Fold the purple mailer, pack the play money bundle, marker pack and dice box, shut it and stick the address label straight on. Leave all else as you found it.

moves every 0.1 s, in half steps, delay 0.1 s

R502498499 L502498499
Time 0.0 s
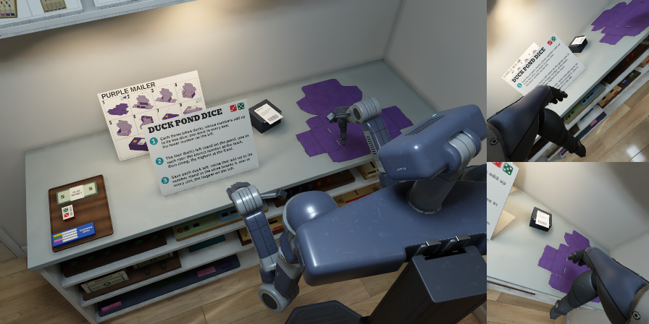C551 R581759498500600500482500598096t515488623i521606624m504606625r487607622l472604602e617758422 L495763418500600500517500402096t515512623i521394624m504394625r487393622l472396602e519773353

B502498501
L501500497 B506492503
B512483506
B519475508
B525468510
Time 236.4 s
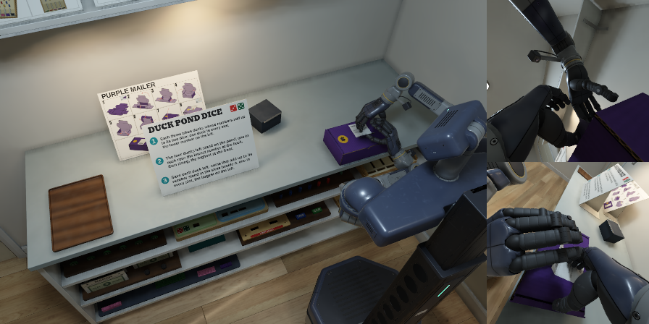C551 R631799542511599498402510484079t515499624i521594625m504592624r487595622l473595607e710766508 L627789529420507559491596475060t515490625i521416625m504416625r488415622l472414610e596800456

R502518499m498506503 L496490500511500503500
Ri500499500 L500488496508500502500
Ri500498500m498508502 L501484493t497497499
Rm498509502 L501482490504500503500t497495499
L501480490t496491499e499504494
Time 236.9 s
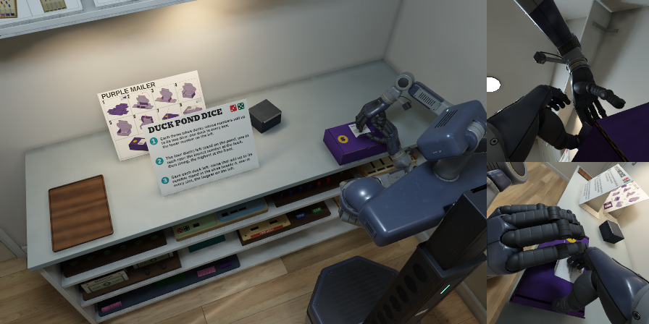C551 R631799542510599498402510484079t515499624i521595625m504592625r487595622l473595607e710766508 L627786529420499560487598484068t517499624i521416625m504416625r488415622l472414610e596799457

Rm498510502 L503480489503500501500t495487500e502506492
L504482491t493486500
Rm498511502 L505488493503500501500t494486500
Lt497492500
Rm499511502 L497502499t501501500
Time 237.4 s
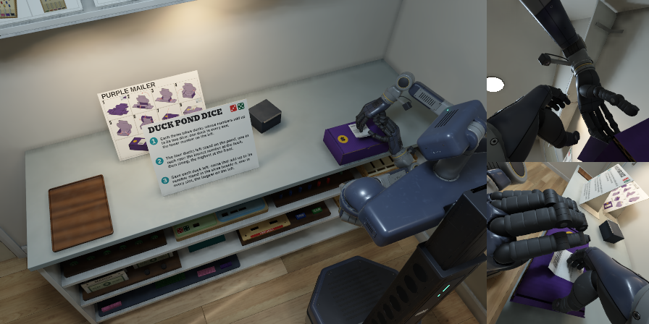C551 R631799542511599498402510484079t515499624i521595625m503593625r487595622l473595607e710765508 L628783527420497559486598487057t513488624i521416625m504416625r488415622l472414610e596800457

Lt501503500
R502518499 Lt501502500
R502506499m499511501 L492500486e491514487
R500492500m499511501 L484500467499502498500e478530473
R495488507501500493500m499510500 L480500459496506493500e469540460
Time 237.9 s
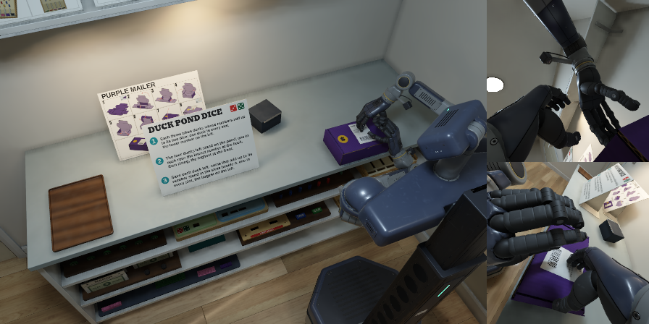C551 R631798542511599498402511484080t515499624i521595625m504595626r487595622l473595607e711765508 L627783527420497559486598486060t515490624i521416625m504416625r488415622l472414610e595801455

R491488516504500495500 L478498455492512489500e466544450
R491492521508498498500m501494499 L478496453487520480500e460544444
R493502520507498501500m501491499 L477496451481528474500
R495514512504500500500m501492499 L477498451480530472500
R497522504 L478498453480530472500
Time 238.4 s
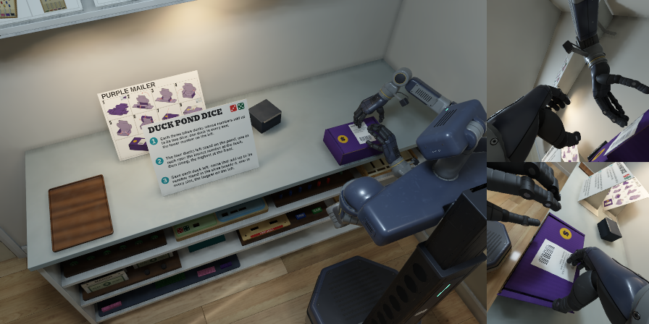C551 R629797547513599502402513484082t515499624i521595625m503598626r487595622l473595607e707763510 L622783516431516570498597476060t515490624i521416625m504416625r488415622l472414610e585813441

R497518499 L477498453479530470500
R502516499 L475498454479530470500
L472498458480528472500
Rm500501502 L465496462481524474500
R502506499i500500501m500502502 L453490464482516480500
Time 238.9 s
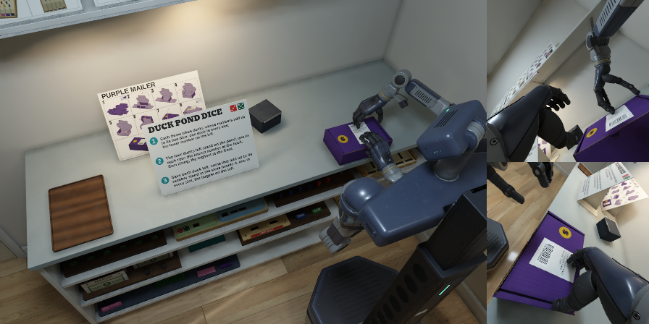C551 R629799548511599503402512484079t515499624i521594625m504593624r487595622l473595607e707764510 L616784504461546580514588455060t515490624i521416625m504416625r488415622l472414610e577821420

R504494498 L443484467481508486500
R505482488m500502502e505482502 L435482469481504490500
R509472475e515478499 L432480471482500492500
R516470455m500499500 L434480472483498494500
R521476438m500499499 L444484476484500495500
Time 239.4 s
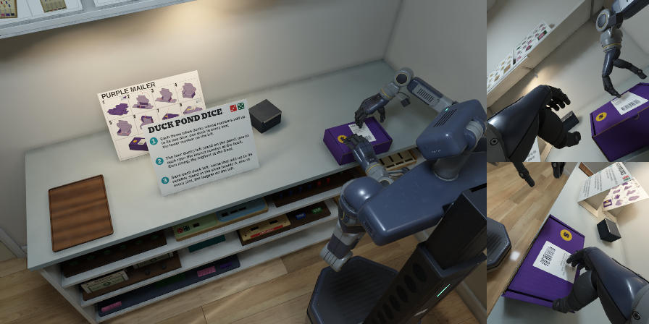C551 R630795545513599502402514484080t515499624i521594626m504595626r487595622l473595607e709762510 L599780494476566571522575438060t515490624i521416625m504416625r488415622l472414610e576822404

R522490436i500500499 L466490484
R518504442 L487496493
R511518462
R505528484
R502530495e505512493
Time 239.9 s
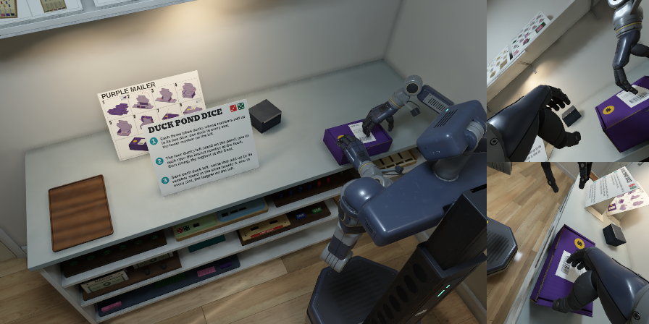C551 R635795532514599503402514484080t515499624i521594625m504594625r487595622l473595607e717765505 L593779492477570567523571433060t515490624i521416625m504416625r488415622l472414610e576822404

R500526496e503510494
R498516496e501506497
R501512497
R502512499
Rm501503501
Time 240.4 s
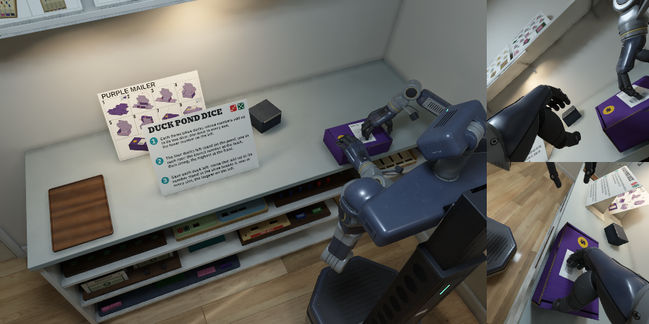C551 R635799531512599503402513484079t515499624i521594625m504593624r487595622l473595607e719767503 L593779492477570567523571434060t515490624i521416625m504416625r488415622l472414610e576822403

hold
R502506499i500500501 L499500498
R502486499m500504502
R504462498
R517446498501508497500m500501501
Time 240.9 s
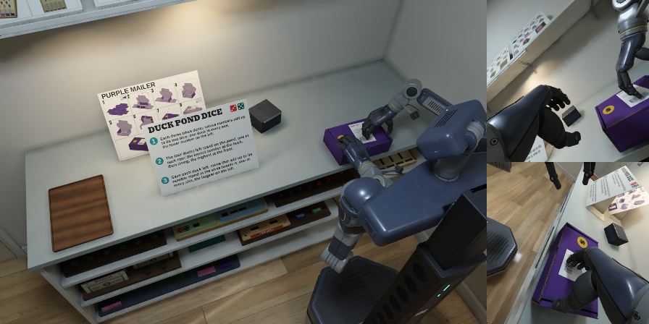C551 R635797531513599502402513484081t515499624i521594626m504596626r487595622l473595607e718767503 L593779492477570567523571433060t515490624i521416625m504416625r488415622l472414610e576822403

R537444496502518499500m500498500
R564448497500530500500m500498499e549476469
R586454498499540498500e564476454
R593458499500546500500e563482445
R590462498500544500500e557488441
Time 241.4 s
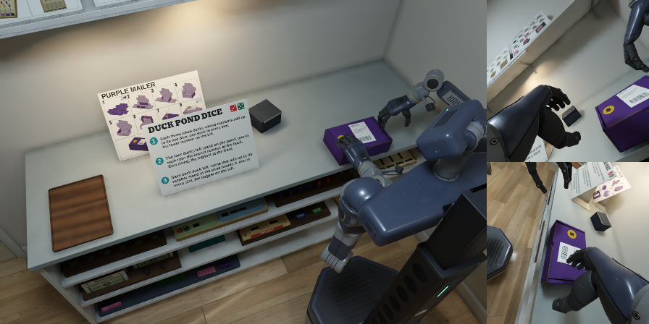C551 R649785531514599500401514506080t515499624i521594626m504594625r487595622l473595607e728760497 L593779492477570567523571433060t515490624i521416625m504415625r488415622l472414610e576822403

R558474498500528500500
R519490497499510498500
R499498498499502498500i500500499
hold
hold
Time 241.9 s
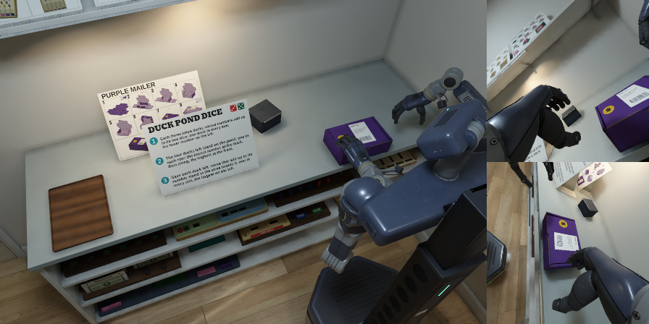C551 R661779531513599496405514527080t515499624i521594625m504594625r487595622l473595607e736759489 L593779492477570567523571433060t515490624i521416625m504415625r488415622l472414610e576822403

hold
hold
L501500497
hold
hold
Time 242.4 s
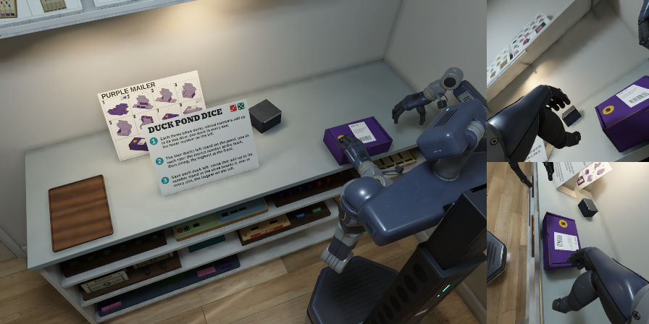C551 R661779531513599496405514527080t515499624i521594625m504594625r487595622l473595607e736759489 L594779492477570567523571433060t515490624i521416625m504416625r488415622l472414610e576822403

hold
hold
hold
hold
hold
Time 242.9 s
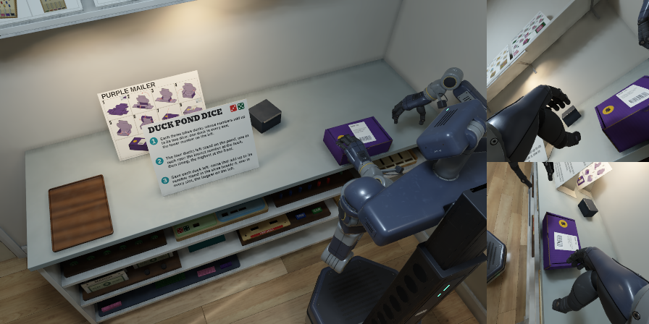C551 R661779531513599496405514527080t515499624i521594625m504594625r487595622l473595607e736759489 L594779492477570567523571433060t515490624i521416625m504415625r488415622l472414610e576822403

done
